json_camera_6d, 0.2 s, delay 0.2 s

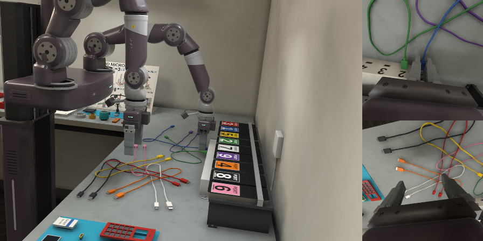R -152 81 1132, -8 96 26, 14 -25 96, 94. L 90 111 1496, -8 96 25, 14 -24 96, 15. Base. Camera 523, 8 -96 -26
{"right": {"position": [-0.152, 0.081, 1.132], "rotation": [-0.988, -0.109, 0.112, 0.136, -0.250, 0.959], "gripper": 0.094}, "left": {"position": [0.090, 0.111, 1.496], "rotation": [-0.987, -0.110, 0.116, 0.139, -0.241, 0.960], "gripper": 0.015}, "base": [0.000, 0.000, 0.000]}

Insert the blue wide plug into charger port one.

{"right": {"position": [-0.152, 0.081, 1.132], "rotation": [-0.988, -0.110, 0.111, 0.136, -0.250, 0.959], "gripper": 0.094}, "left": {"position": [0.102, 0.112, 1.495], "rotation": [-0.989, -0.093, 0.119, 0.138, -0.242, 0.960], "gripper": 0.000}, "base": [0.000, 0.000, 0.000]}
